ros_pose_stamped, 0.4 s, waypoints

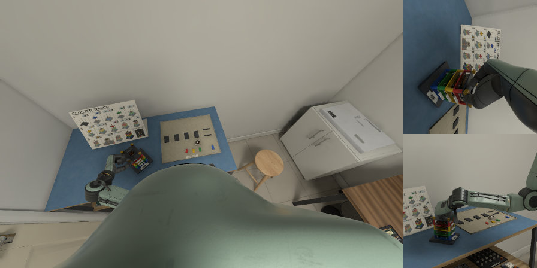R 476 361 156, 44 -57 -70, 80 60 1, 3, tips 17 39 149, 22 69 149, 8 54 76, -14 51 68. Base. Camera 98 -15 941, 52 -11 -85, -20 -98 0
pose: {position: {x: 0.4755, y: 0.3614, z: 0.1555}, orientation: {x: 0.414, y: 0.822, z: -0.169, w: 0.352}}
gripper: {position: 0.0028}
thumb: {thumb_x: 0.0169, thumb_y: 0.0393, thumb_z: 0.1488}
index: {index_x: 0.0217, index_y: 0.0686, index_z: 0.1492}
middle: {middle_x: 0.0080, middle_y: 0.0539, middle_z: 0.0763}
ring: {ring_x: -0.0135, ring_y: 0.0511, ring_z: 0.0676}
base: {forward: 0.0000, left: 0.0000, turn_left: 0.000}

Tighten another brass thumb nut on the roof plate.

pose: {position: {x: 0.4744, y: 0.3633, z: 0.1554}, orientation: {x: 0.413, y: 0.823, z: -0.172, w: 0.350}}
gripper: {position: 0.0036}
thumb: {thumb_x: 0.0163, thumb_y: 0.0391, thumb_z: 0.1486}
index: {index_x: 0.0217, index_y: 0.0697, index_z: 0.1493}
ring: {ring_x: -0.0135, ring_y: 0.0507, ring_z: 0.0679}
base: {forward: 0.0001, left: 0.0000, turn_left: 0.000}
